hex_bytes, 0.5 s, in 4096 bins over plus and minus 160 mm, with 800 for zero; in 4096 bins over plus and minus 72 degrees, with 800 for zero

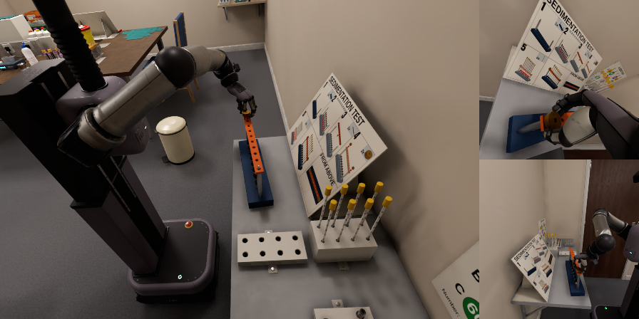R -18 464 760, 0 100 0, 75 0 -66, 31, tips 11 17 105, 20 61 105, 6 60 105, -9 36 47. Base. Camera 1437, -6 67 74, 100 9 0

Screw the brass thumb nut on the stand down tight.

7FC8037FE8037FF266B4281A8347F77F47DF8018007DC80080D7E6867800800800
